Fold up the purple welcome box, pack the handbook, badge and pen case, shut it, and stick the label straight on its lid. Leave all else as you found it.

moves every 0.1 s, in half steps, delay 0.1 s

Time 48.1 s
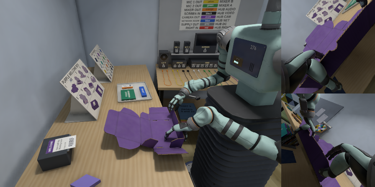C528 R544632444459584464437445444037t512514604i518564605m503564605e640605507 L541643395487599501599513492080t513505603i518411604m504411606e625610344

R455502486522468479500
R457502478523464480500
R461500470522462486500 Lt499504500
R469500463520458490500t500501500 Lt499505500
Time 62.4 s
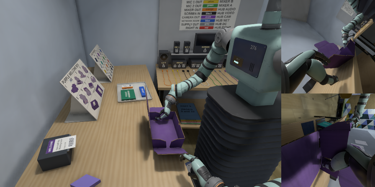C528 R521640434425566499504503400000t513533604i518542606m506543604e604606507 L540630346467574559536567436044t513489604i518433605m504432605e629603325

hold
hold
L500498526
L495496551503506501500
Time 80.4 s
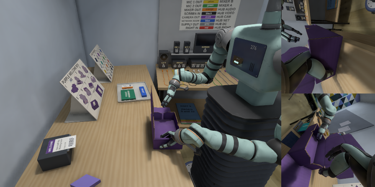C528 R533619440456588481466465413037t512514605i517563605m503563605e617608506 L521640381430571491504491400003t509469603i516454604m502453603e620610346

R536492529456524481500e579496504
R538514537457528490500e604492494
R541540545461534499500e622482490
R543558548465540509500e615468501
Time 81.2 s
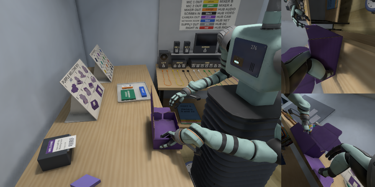C528 R548635455445575462439433457037t513514604i517564605m503564605e649600511 L521640382430571491504491400003t509470603i516454604m502453603e620610346

R483542492
R471522493
R465508497
R466500499
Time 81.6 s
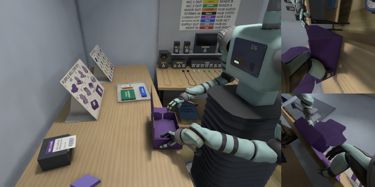C528 R544643454445574462439433458037t513514604i517564605m503564605e647604501 L521640382430571491504491400003t509469603i516454604m502453603e620610346

R472496497
R484498498
R494498499
hold
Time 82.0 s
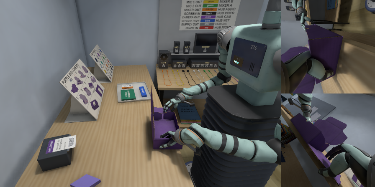C528 R539643453445574462439433458037t513514604i517564605m503564605e642605503 L521640382430571491504491400003t509469603i516454604m502453603e620610346

Rt499501500
hold
hold
R497500499
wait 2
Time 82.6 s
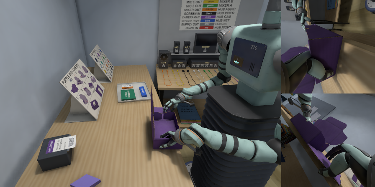C528 R539643453445574462439433458037t513514604i517564605m503564605e641605503 L521640382430571491504491400003t509469603i516454604m502453603e620610346

R497498499
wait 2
R500484500503498501500t499502500
R500468500504496502500
R499460498504494502500
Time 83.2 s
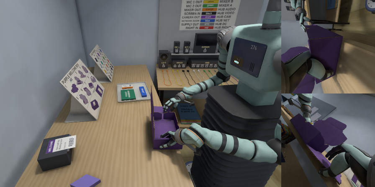C528 R539641453445574462440433456037t513514605i517564605m503564605e641605505 L521640381430571491504491400003t509469603i516454604m502453603e620610346

R500454493508490505500e473478561
R503450483517478511500e479486538
R505450475524464518500t500501500e474490529
R507456467530458521500e460490533
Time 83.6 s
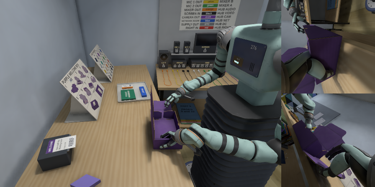C528 R540630450445574462454435439037t512514605i517564605m503564605e635600518 L521640381430571491504492400003t509469603i516453604m502453603e620610345

R508460461531456523500e449490531
R509464458531456523500
R510470453533456521500
R509478451532456520500t502503500
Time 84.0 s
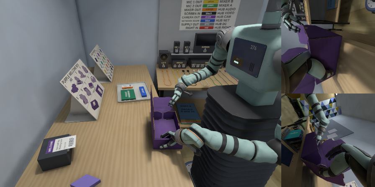C528 R542623443444574462485446417038t512513605i517564605m503564605e627599523 L521640381430571491504492400003t509470603i516454604m502453603e620610345

R509482451530456521500
R508488454526460519500
R507494460523468514500t501503499
R504496473514482507500t501503499
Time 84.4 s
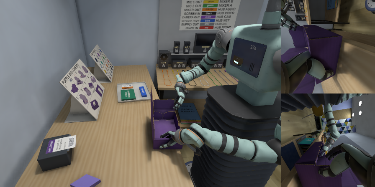C528 R544621431445574462521469407037t513514605i517564605m503564605e608597524 L521640382430571491504491400003t509470603i516454604m502453603e620610346

R500496493503496501500
R496498519487516492500e534504501 L499510498
R491502542475532483500t500502500e565504505
R490508550470542479500
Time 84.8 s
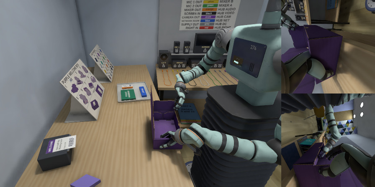C528 R544620434445574462515464408036t514515604i517564605m503564605e610598524 L521640382430571491504491400003t509470603i516454604m502453603e620610346

R490514550469544477500t499501500
R489520545470542479500
R490520540472538483500
R500504540482526488500t499500500
